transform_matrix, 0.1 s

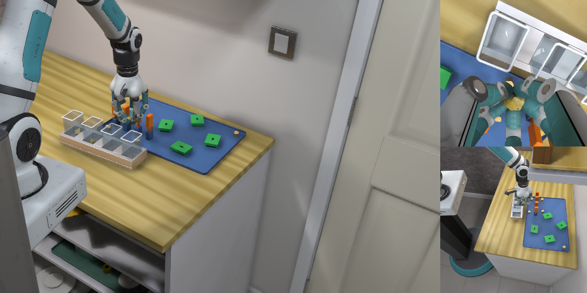R 558 13 122, 2 -2 -100, 58 82 0, 16, tips 0 -15 146, 14 -5 147, 9 13 147, -10 13 147, -14 -4 147. Base. Camera -540 -638 894, 79 26 -56, 36 -93 8
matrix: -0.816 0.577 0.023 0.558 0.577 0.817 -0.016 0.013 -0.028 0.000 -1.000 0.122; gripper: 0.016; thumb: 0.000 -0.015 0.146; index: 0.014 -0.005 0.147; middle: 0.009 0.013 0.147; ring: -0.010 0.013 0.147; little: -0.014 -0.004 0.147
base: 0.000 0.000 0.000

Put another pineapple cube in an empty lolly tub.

matrix: -0.818 0.576 0.002 0.525 0.576 0.817 -0.009 0.040 -0.007 -0.006 -1.000 0.120; gripper: 0.001; thumb: 0.000 -0.010 0.144; index: 0.006 -0.001 0.143; middle: 0.005 0.007 0.143; ring: -0.004 0.007 0.143; little: -0.007 -0.002 0.143
